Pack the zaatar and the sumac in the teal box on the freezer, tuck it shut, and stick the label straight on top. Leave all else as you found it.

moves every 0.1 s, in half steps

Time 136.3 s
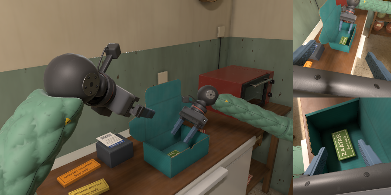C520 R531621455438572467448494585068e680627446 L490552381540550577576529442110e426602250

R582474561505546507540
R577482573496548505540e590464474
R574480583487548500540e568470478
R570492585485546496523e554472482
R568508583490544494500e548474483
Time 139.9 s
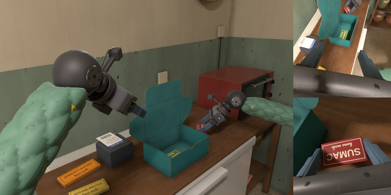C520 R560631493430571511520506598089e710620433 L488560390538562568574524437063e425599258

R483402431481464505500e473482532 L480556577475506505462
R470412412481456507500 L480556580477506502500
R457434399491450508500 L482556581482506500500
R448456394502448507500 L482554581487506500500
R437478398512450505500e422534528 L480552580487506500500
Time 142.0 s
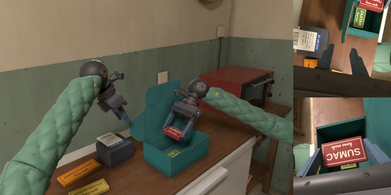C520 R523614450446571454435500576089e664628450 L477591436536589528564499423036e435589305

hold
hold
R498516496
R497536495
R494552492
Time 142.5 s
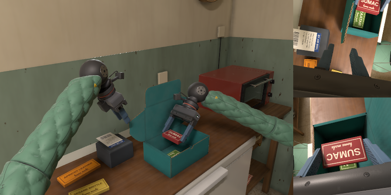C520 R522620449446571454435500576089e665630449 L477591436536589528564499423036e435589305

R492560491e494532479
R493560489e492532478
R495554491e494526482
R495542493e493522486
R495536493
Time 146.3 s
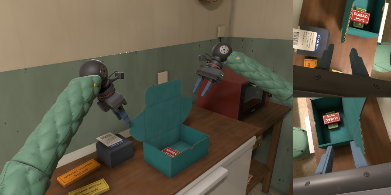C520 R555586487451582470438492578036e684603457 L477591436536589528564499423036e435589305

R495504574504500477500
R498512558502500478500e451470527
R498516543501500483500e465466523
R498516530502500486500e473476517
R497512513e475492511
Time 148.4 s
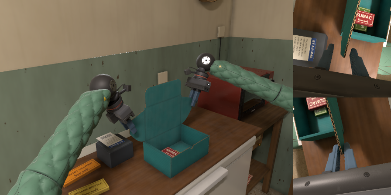C520 R549604497465589470437501577003e675599461 L482604441536589528564499423036e438596307

hold
hold
hold
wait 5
L500496494
hold
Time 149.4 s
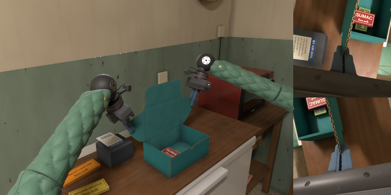C520 R549604497465589470437501577002e675599461 L482604440535589528564499423002e437596307

hold
hold
R504496495500504500500 L504496493500494500500
R505496491500510500500 L507496488500484500500
R510496485500524500500 L513496485500472500500
R512496479500538500500 L518496481500462500500
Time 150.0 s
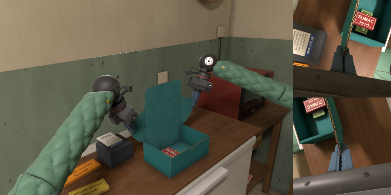C520 R551604495462589475447501585002e679598460 L484604438530589533575499434002e437596305

R515496473500548500500 L525496479500452500500e502516491
R514496468501554498500 L528496479500446500500e505518497
R511496465501554498500 L530496483500446500500
R507496464500554497500 L532496487497444500500
R502496463500556497500 L532496490497444500500
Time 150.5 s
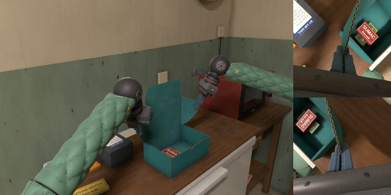C520 R553604487455589497495501600002e694592456 L492604434510589544598499479002e436599302

R498496465501556498500 L534498494499446502500
R495498465501556498500 L534498497499444502500
R494496464500554497500 L536496501499444502500
R490496465500554497500 L533496504500446500500
R484496466500554500500e450542510 L533496507500446500500
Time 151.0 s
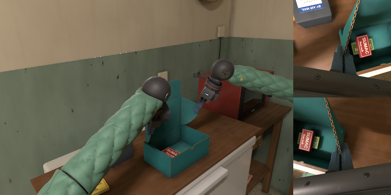C520 R551604478460589520546500589002e694592456 L500604435487589543595500531002e441599312

R480496468500554500500 L534496510499446502500e531484563
R480496470500554500500 L532496514499446502500e518442562
R481498473502548501500 L528498513502452501500e509416555
R482500475505542504500 L524500509505458504500e507418545
R489504475509530508500 L520504501509470508500e502434528
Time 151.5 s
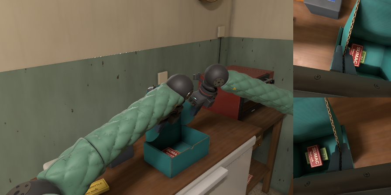C520 R547604472472588539581500559002e679602459 L508605438467588534572500570002e445584325

R498510477514518514500 L518508494515482513500e498448514
R508518481522504521500 L516516484523494519500e496472502
R515524482529496524500 L515524479529502524500e494492492
R520530483533494525500 L512528479531506529500e491474492
R518530484532492524500 L510530479530508530500e493464496
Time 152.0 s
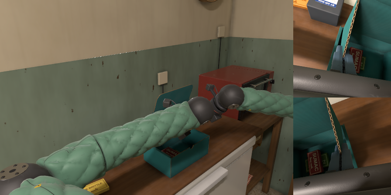C520 R550611468455567559581503558002e694601453 L511611435450568553571497571002e443574325

R515530489529492519500 L505528481525508526500e496458502
R511524491522492514500 L503524484519508521500e500460506
R505512494 L501512493e502474507
R501502496503498500500 L501502496503502503526
R500500497
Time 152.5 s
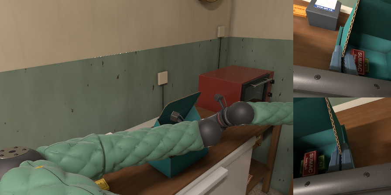C520 R552615467447554565578502562002e704598448 L512615433445555563575498567017e441565325

hold
hold
L501492496
L509478489494506500500
L518458484488514498500
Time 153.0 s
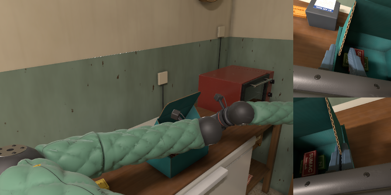C520 R552615467447554565578502562002e705597448 L513613432447556563577500564028e441564324

L520440488478526495500
Re494506500 L515432494471536494500e483438473
L512426502472544492500e480436465
L510422506475548492540e483440465
L508424509478550492540e484454466
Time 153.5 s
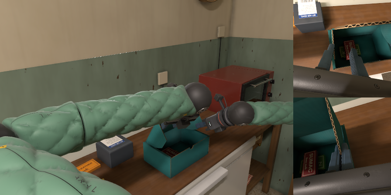C520 R552615467447554565578502562002e705597448 L517594432474574562595507531045e436548316

L508426512484552492540e487462468
L507424516486552491540
L505420522491554492526
L506416531496554492500
L504418542498556493500
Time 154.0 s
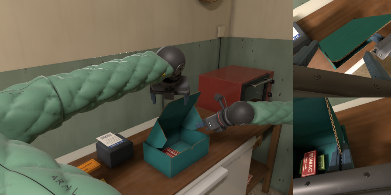C520 R552615467447554565578502562002e705597448 L519573439510580559598501481100e433539309

L506438565498554499500
L507462585496552505500
L511488590495552506500
L514510580493550505500
L515522557495542503500
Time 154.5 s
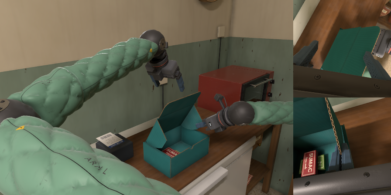C520 R552615467447554565578501563002e705596448 L521569461533584543579501438100e442543325

L519526539496538502500
L524526518499530502500
L527528499499520502500
L527522481502510501500
L527520471
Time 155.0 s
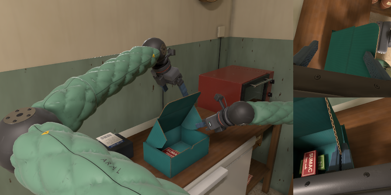C520 R552615467447554565578502562002e705597448 L528577463540585535564501424100e448550333

L523520470503500503500
L522522471503500503500
L520528473503500503500
L518534476503500503500
L514538480503500503500
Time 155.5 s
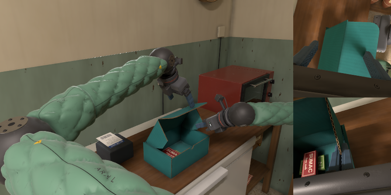C520 R552615466446553565578502563002e705597448 L533584457538584538565505424099e445553330

L510536485503500503500
L506530490502500504500
L504524493
L502512494
hold
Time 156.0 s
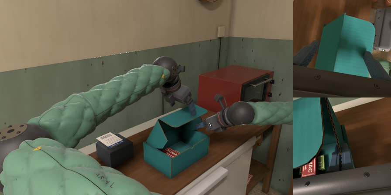C520 R552615466446554565578502563002e705597448 L534590456537585539565507424099e444556329

L500500497
hold
R500496497498500499526
hold
hold
hold
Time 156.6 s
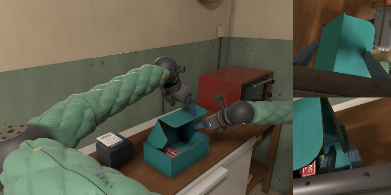C520 R552615466447555565578502563028e705596448 L534591456537585538565506424100e444556329

R501496496
R512492486498496493500
R522488477492488485500
R526492478485478477500
R527500481480470470500
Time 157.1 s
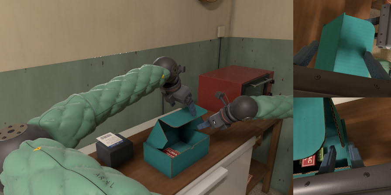C520 R555614463447564556572498569028e709587449 L534591456537585538565506424100e444556329

R523504485477466468500
R519506490476462469500
R515506494477458475500
R516506500477456478500
R513506503476454482500 L498498499502500501500
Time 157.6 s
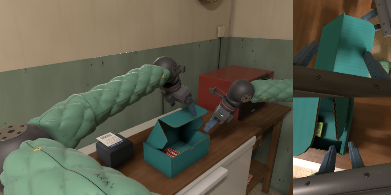C520 R560617462453585522542500591028e712575449 L534591456537585538565506424100e444556329

R510504506475454487500
R505502512477452494500
R500500521478450498500
R490496536482450506500
R481494554486450514500
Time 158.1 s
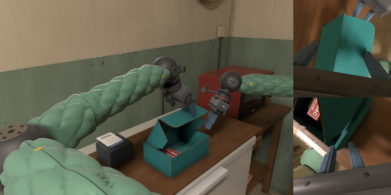C520 R561618468456588482498518598028e708580451 L534591456537585538564506424100e444556329

R465492573494456523500
R449490585498460530472
R432494587504466532500
R422500581508470530500
R411512566511468527500
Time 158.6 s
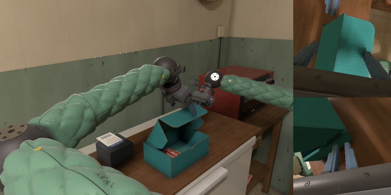C520 R549617488446576464462515591013e688600456 L534591456537585538564506424100e444556329

R403524547509464523500
R405536517506462521500 L498498499
R414542491501460517500
R443540462500464513500
R475532443498472509500
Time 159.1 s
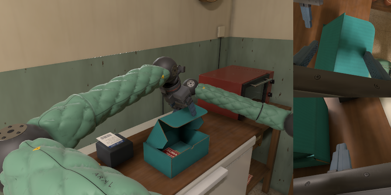C520 R524627494448566446429502570000e659615458 L534591456537585538564506424100e444556329

R506518443499484504500
R522508448500492503500
R521500465
R514498480 L500500497502500501488
R508496491 L501512493505500504500
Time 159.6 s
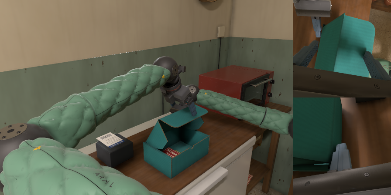C520 R527630483451564441423500564000e664618456 L534591455537585538564507424100e444556329

R502498494 L505524488511500509477
L507534485517498514500
R501496496 L509540486520498517489e495504496
L506540490523500519500
L505538491525500523493
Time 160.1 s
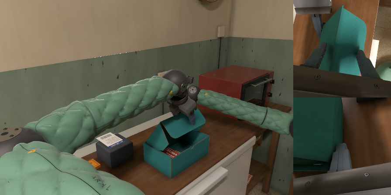C520 R528630482451564441423500564000e665618456 L536600453527582551563525426066e442556326

L504538493522500521500
L502538494520500517496
L502536494517500514500
L502532494514500514500
L504532493513500513500
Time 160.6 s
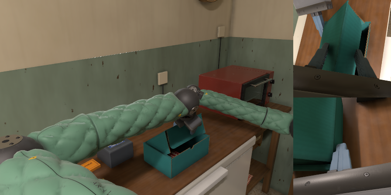C520 R528630482451564441423500564000e665618456 L538609451515575565557547433056e442560325

L504532493511500509500
L504532493508498506500
L504530493503498503503e506518508
L505518491488500490500e506506508
L509510486474500478500e506502508
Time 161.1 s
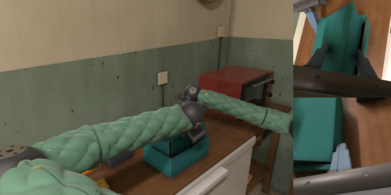C520 R528630482451564441423500564000e665618456 L539616449513573567556550434060e442565325

L511506483468500473497
L515510479465500470500
L514510480465500470500
L513510482465500470500
L510510485466500472500
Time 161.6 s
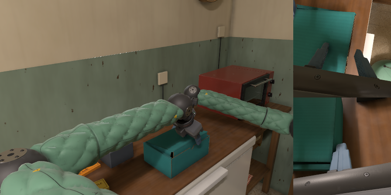C520 R528630482451564441423500564000e665618456 L543619445534584542564511424057e442567326

L507510488471500476500
L506508492475500479500
L505504494483500486500
L502502494491500492500
hold
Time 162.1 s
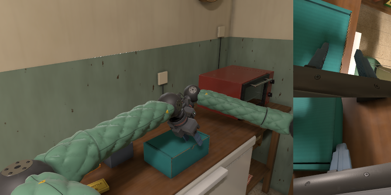C520 R528630482451564441423500564000e665618456 L544621444548584526564486424057e444574327

hold
hold
R499484510 L493478499501498498500
R499472523 L478458505
R496460539 L446454512502494494500
R493454549 L419468518503490490500
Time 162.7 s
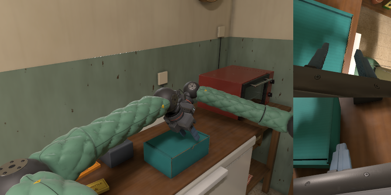C520 R527626487451564441423500564000e662616458 L539615446549583527565486426057e442572324

R485448561503500500500 L397482523505488488500
R476450566504502501528 L394494526505488488481
R465456567506504500500 L396502528503488487500
R460464558508506499500 L397506526503488487500e495536481
R470472514510510501500 L394508526505490488500e497534482
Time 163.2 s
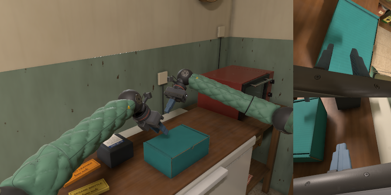C520 R520614505450566445425498566000e647609463 L510614454555575535571479433038e437579314

R490480468508514499500 L396508525503492487500e504536493
R519482440507512498500 L396506525502492486500
R538480427503508497500 L399504525502492486500
R547482422500506497500 L396506525500494487500
R549482423498504499500 L396504525499498486500
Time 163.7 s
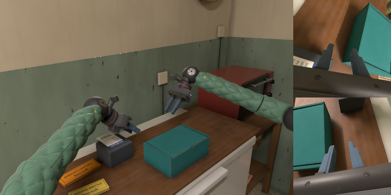C520 R525610491446570453431496572028e662609461 L481617461562567540572471437038e437586312

R549482426497504497500 L394498524496502486500
R549482429497504497500 L394494521494504485500
R547480432497502497500 L399488515491506482500
R546480436498502499500 L400490507488506480500
R540484442498502499500 L409496497488504480500
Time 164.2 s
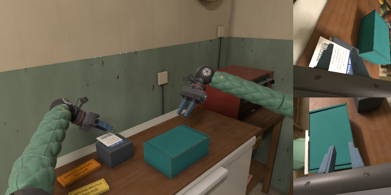C520 R537606473446570454434498575028e681604458 L453616467574559533563455437038e445585325

R537484450498502499500 L424508488490502478500
R530486455497502497500 L437516481490498478500
R525488461 L457522480490496481500
R520488470 L474526481491496482500
R514490478500502500500 L493522486495496488500
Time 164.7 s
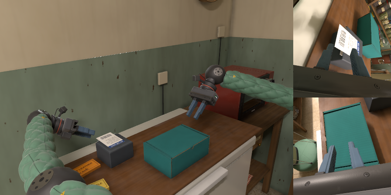C520 R544603462446570454435500576028e691598455 L437621464584546529553438443038e454585337

R507494485 L502512491497498495500
L503502490
hold
R500496497
L506494492
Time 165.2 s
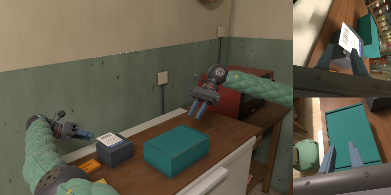C520 R545603461446570454435500576028e693597455 L437624463585544529552436444038e456585338

hold
L517496496
L533500504500502500500
L545506509
L546506510
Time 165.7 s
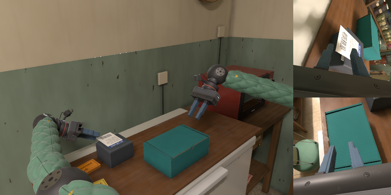C520 R545603461446570454435500576028e693597455 L443625466585544528552435444038e456587339

L540508505
L531502503
L520496501
L510486498
L504478495
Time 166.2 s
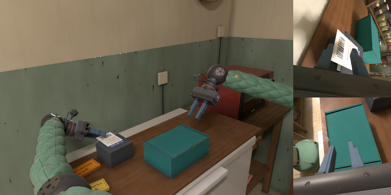C520 R545603461446570454435500576028e693597455 L449625468585544528552435444038e456590337

L502474494
L502476494
L500482494
L501486496
hold
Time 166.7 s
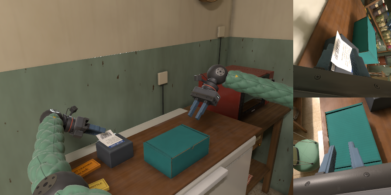C520 R545603461446570454435500576028e693597455 L448621468585544528552435444038e454588336

L502496494
L502498494500500500462
L502496494
hold
hold
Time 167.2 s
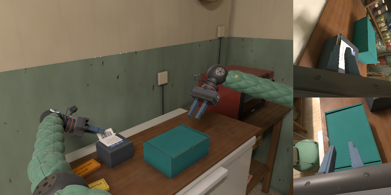C520 R545603461446570454435500576028e693597455 L448621468585544528552435444002e454588336

hold
hold
hold
hold
L505482491
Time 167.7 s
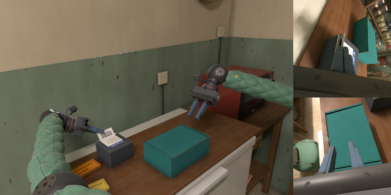C520 R545603461446570454435500576028e693597455 L448621468585544528552436444000e454588336

L506464490
L509446486
L514436483
L517434480
L521434478
